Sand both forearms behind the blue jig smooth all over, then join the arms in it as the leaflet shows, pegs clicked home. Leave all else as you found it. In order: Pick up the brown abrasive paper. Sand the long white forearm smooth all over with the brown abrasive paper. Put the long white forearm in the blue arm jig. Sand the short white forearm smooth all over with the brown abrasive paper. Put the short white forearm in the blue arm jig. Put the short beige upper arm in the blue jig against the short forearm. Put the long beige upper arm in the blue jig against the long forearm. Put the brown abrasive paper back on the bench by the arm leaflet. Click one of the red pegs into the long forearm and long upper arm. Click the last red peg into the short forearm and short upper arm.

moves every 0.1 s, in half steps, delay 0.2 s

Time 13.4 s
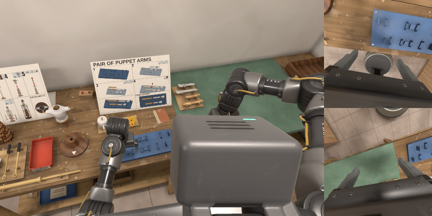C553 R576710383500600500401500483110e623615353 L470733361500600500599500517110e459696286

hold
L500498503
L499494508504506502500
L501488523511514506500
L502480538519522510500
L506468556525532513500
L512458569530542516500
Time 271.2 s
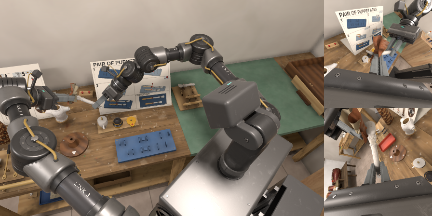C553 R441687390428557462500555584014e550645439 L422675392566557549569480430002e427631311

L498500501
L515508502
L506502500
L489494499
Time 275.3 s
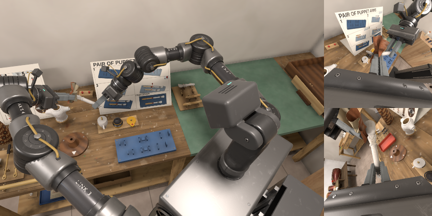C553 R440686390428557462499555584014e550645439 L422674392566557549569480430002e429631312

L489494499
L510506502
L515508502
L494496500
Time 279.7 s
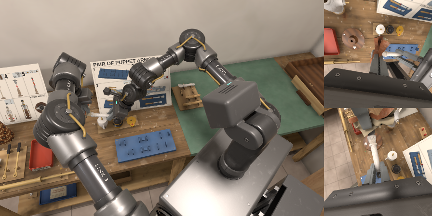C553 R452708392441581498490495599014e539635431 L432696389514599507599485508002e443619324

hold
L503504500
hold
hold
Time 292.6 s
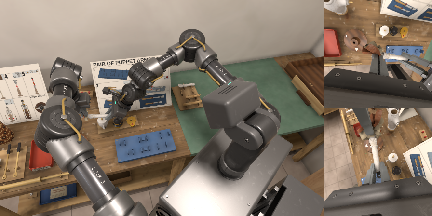C553 R450707392440580498491496599014e538635431 L428701389513599508599486508002e442625325

R502500499500500500500 L502500499500500500500e497500497
R502498499 Le496504498
hold
hold
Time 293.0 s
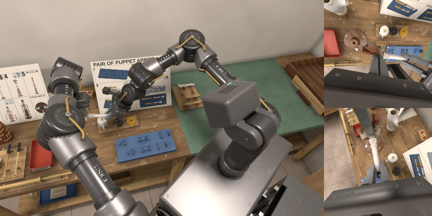C553 R450707392439580498491496599014e538635431 L428701389514599508599485508002e442625326

hold
hold
hold
L501498502
L504498505498500501500
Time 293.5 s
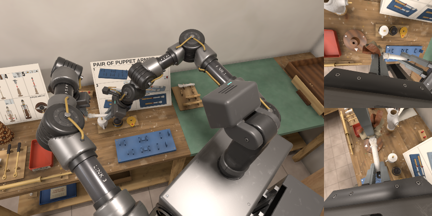C553 R450707392440580498491496599014e538635431 L428701390514599508599485508002e442625326

L505498509e515494511
L504498510e516494512
L502496511e516496512
L499494511
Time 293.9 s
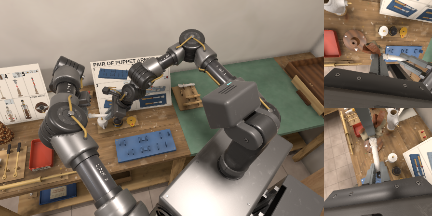C553 R450707392439580498491496599014e538635431 L428700391514599507599486508002e445625328

L499494511
L501494513
L501494513
L502494511
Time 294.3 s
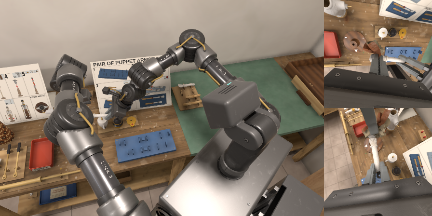C553 R450707392439579498491495600014e538635431 L428699393514599507599486508002e448625331

L501494510
L499494511
L499494511
L499494511
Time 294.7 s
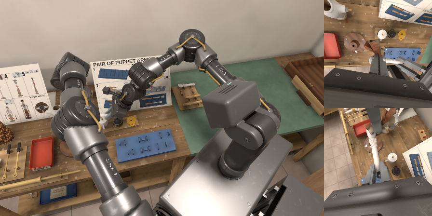C553 R450707392439579498491496600014e538635431 L428698395513599507599486508002e452626334

L499494511
L499492511
L499492511
L499492511
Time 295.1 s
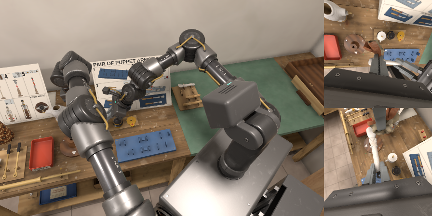C553 R450707392440580498491496599014e538635431 L428697398514599507599486508002e455627336

L499494511
L501494510
hold
hold
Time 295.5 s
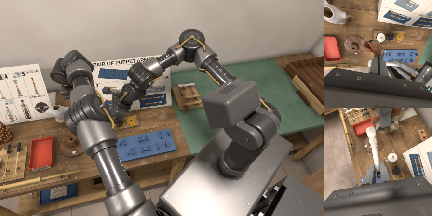C553 R450707392440580498491496599014e538635431 L428696400514599507599486508002e458628338

hold
hold
Le492486491
R500500500 Le486474483
Le482468479
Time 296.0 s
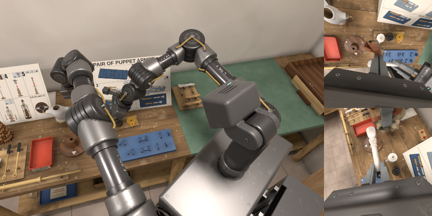C553 R450707392440580498491496599014e538635431 L428696400514599507599486508002e458628338

L495498497e480474480
L479496492502500496500e484494488
L462496480502500493500e479514492
L453502464502500490500
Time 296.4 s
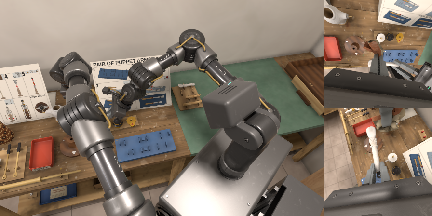C553 R450707392440580498491496599014e538635431 L427695399514599507599485508002e455623335

L454510450502500490500
L470514447499500490500e457496466
L493512456499500490500e465498472
L516508476499502487500
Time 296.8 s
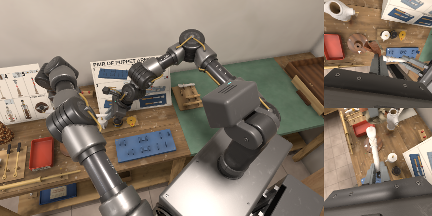C553 R450707392440580498491496599014e538635431 L418697391521597509597479508002e447624329

L529502493501502486500
L532500504501502486500
L531500502501500486500
L527502500501500486500
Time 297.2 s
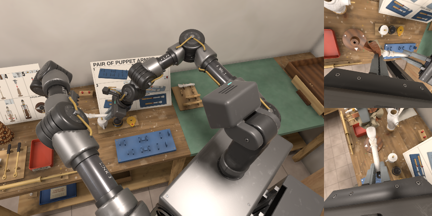C553 R450707392440580498491496599014e538635431 L422698389529595509595470507002e444625327

L524502500501500486500
L517500501
L510500502
hold
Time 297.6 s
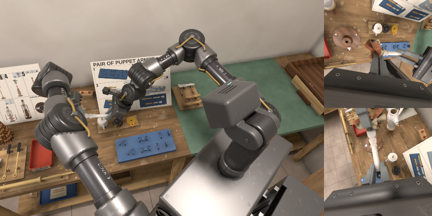C553 R450708392440580498491496599014e538635431 L427698389536593509593463507002e443626327

hold
L502500499
hold
hold
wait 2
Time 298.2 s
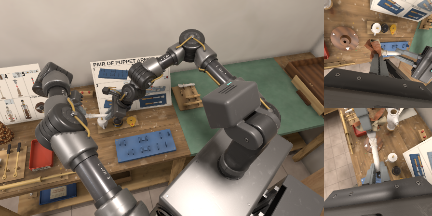C553 R450707392440580498491496599014e538635431 L427698389537593509593463507002e443626327

L502500496
L501502492
L502502499
L500502516
L501502513
L504502489
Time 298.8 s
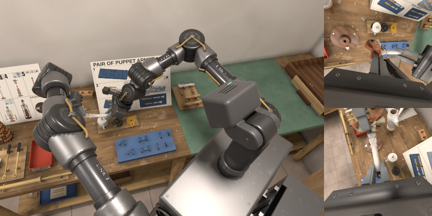C553 R450707392440580498491496599014e538635431 L427698388537593509593463507002e443626327

L502500485
L497498505
L496500511
L503504495
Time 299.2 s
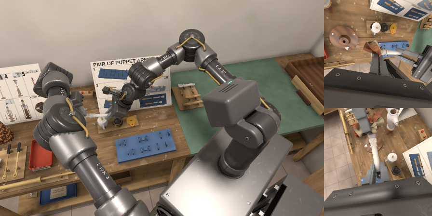C553 R450707392440580498491496599014e538635431 L428699388537593509592463507002e443626327

L502504490
L498500507
L497500508
L502502490
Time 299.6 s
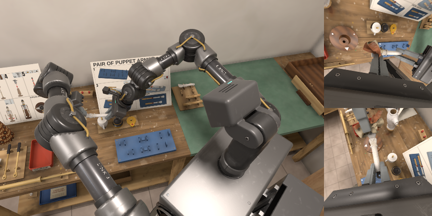C553 R450708392440580498491496599014e538635431 L428699388537593509592463507002e443627327

L502502490
L498500510
L499500511
L502502490
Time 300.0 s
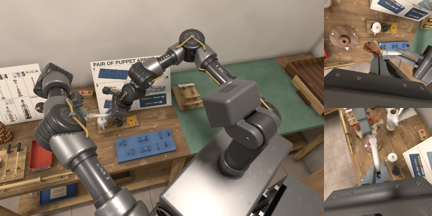C553 R450707392440580498491496599014e538635431 L427699388537593509592463507002e443627327

L502502487
L498502507
L499502511
L502504493
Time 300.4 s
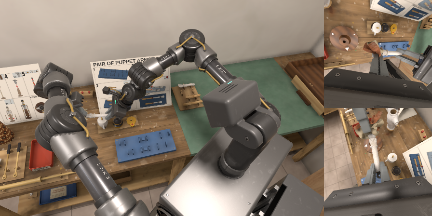C553 R450707392440580498491496599014e538635431 L427700388537593509593463507002e443627327

L501502489
L498500507
L498500510
L501502492
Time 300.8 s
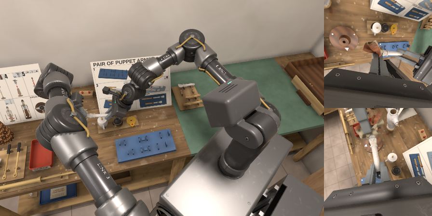C553 R450707392440580498491496599014e538635431 L427700388537593509592463507002e443628328

L501502489
L498500507
L498500510
L501502492
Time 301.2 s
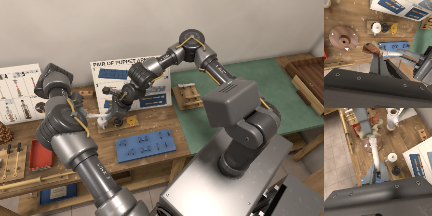C553 R450708392440580498491496599014e538635430 L428700388537592509592462507002e443628328

L501500489
L497498508
L498500510
L501502492
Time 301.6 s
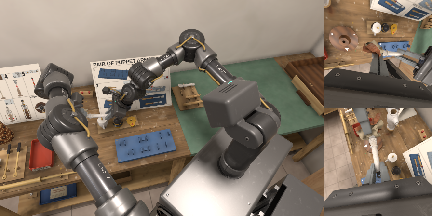C553 R450707392440580498491496599014e538635431 L428700389537592509592462507002e443628328

L501502483
L498500494
L497500503
L498500507
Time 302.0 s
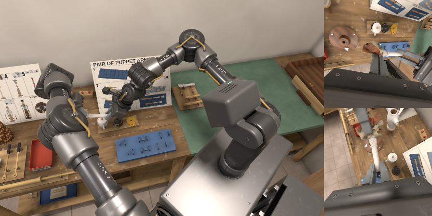C553 R450708392440580497490496599014e538635430 L428701388537592510592462507002e442628327

hold
hold
hold
hold
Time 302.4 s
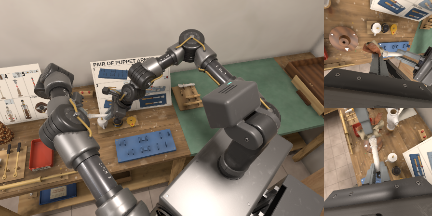C553 R450708392440580498491496600014e538635430 L428701389537592509592462507002e444629328

hold
hold
hold
hold
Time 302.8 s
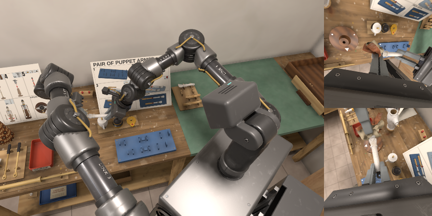C553 R450708392440580498491496600014e538635430 L427701389537592509592462507002e444629328

R499500493 L499500498
R499504490
R499506487
R499506487
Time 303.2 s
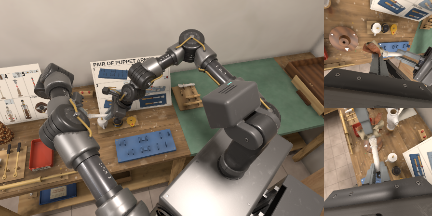C553 R449708392440580498491495600014e537635430 L427701389537592509592462507002e444629328

R499506487
R499504487
R499506487
R499504487
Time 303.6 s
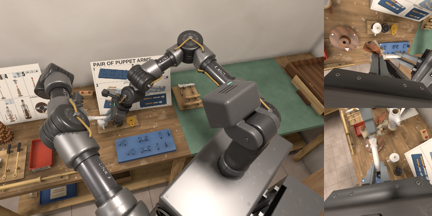C553 R449709389439579498491496599014e536636429 L427701389537593509593463507002e444629328

R501506489
R501506489
R501506489
R499506487
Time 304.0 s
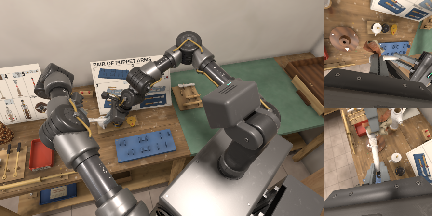C553 R449710387439579498491496599014e535637428 L427701389536593509593463507002e443629328

R499506487
R501508489
R501506489
R501506489
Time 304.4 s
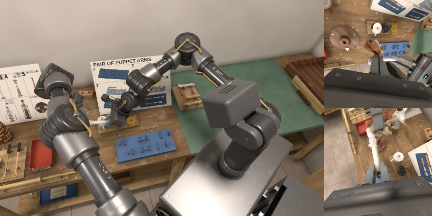C553 R449711385440580498491496599014e533637427 L427701389537593509593463507002e444629328

R501504489
R501506489
R501506489
R501506492
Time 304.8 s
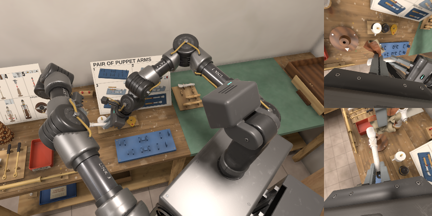C553 R449712383440580498491496599014e532638426 L427701389537593509593463507002e444629328

R502502496
hold
hold
hold
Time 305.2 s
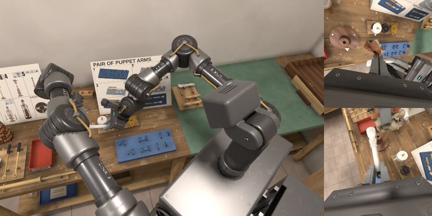C553 R449713381440580498491496599014e532638426 L427701389537593509593463507002e443629328

R503494497499494498500 L486496491500496484500
R507488496497488497500 L472494480499492466500
R510484496497486497500 L461494465500490452500
R510484496499486496500 L464500452504488446500e441558456
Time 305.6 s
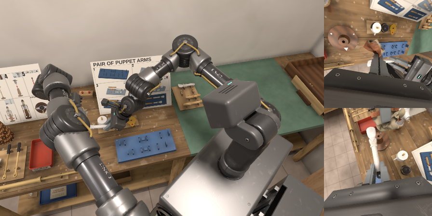C553 R450712381440580495487496599014e533638427 L425700387545589510588454509002e443632329

R510484496498486494500 L471508440507486441500e424554428
R510484496498486494500 L483516432511486437500e421558413
R510484496496484495500 L503522436513486438500e425558409
R511484498497484497500 L522524449511486445500e439552415
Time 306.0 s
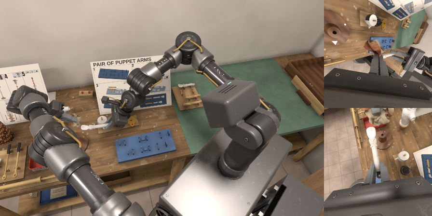C553 R452709380444582489478498598014e535636429 L419701377574565518564424513002e430643317

R513484499497486497500 L537510470507486462500e451524423
R514484498497488497500 L545492485503486482500
R509488498497492497500 L536476495
L526472499
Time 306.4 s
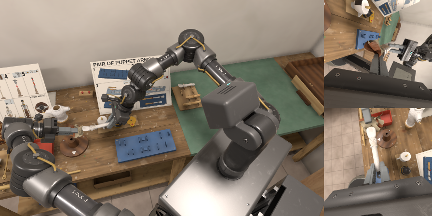C553 R454706380447583482469501595014e538634430 L425704370586542529540409514002e420649302

L514476504
L511480506
L508488503499500498500
L507492502
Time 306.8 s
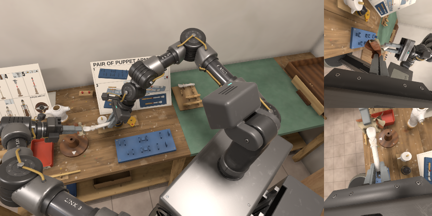C553 R455705380448583480467502594014e539634431 L428699370585543530540410515002e418645298

hold
hold
hold
hold
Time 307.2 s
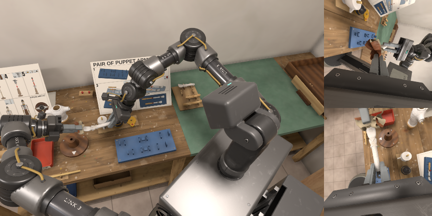C553 R455705380448583480467502594014e538633430 L429698370586542530539409515002e418645298

hold
L503500497
L505500490
L503500497
R500500500 L495500515
L498500515
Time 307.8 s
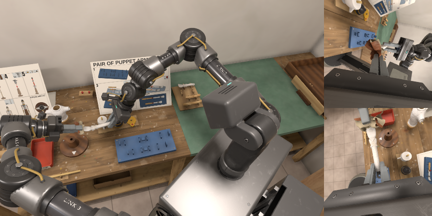C553 R455705380448583480467502594014e538633430 L429698369586542530539409515002e418645296

L506500492
L508500485
L498498504
L495500512
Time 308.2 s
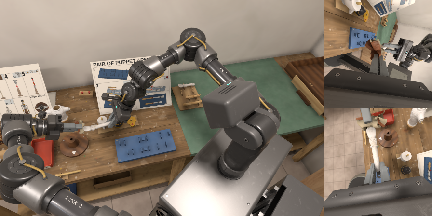C553 R455706381448583480467502594014e539634430 L430699370586542530539409515002e418645296

L505502496
hold
L500498506
hold
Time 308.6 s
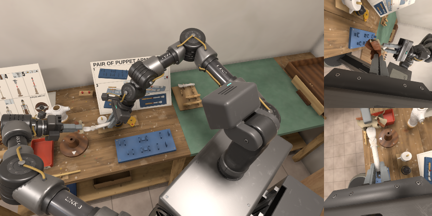C553 R455706380448583480467502594014e538634430 L429699370586542530539409515002e418645296

L505500493
L506502489
L498500507
L496500514
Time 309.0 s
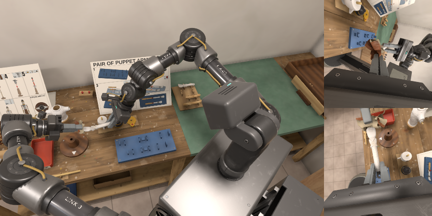C553 R455706380448583480467502594014e538634430 L430699370586542530539409515002e418645296

L505500493
L508500488
L500498506
hold
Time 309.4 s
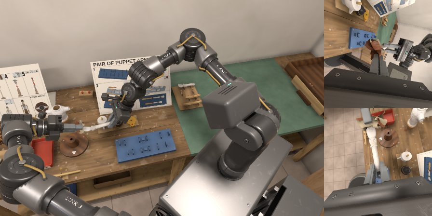C553 R455706380448583480467502594014e538634430 L430699370586542530539409515002e418645296

L503500495
hold
L498500507
L496500514
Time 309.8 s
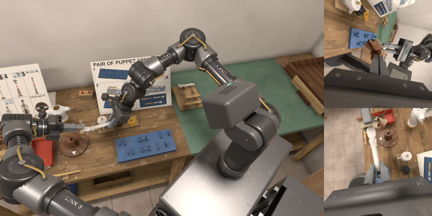C553 R455706380448583480467502594014e538634430 L430699370586542530539409515002e418645296

L506500495
L507500486
L498498507
L496500514
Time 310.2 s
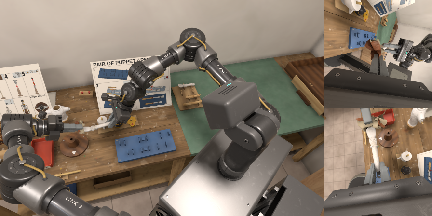C553 R455706380448583480467502594014e538634430 L430699370586542530539409515002e418645296

L506502495
L508502482
L502498493
L498498507
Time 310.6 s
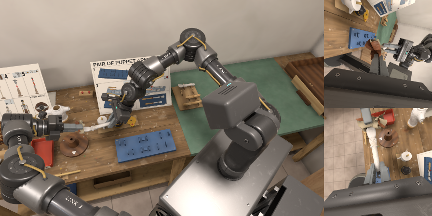C553 R455706380448583480467502594014e538634430 L430699370586542530539409515002e418645296

hold
hold
hold
hold
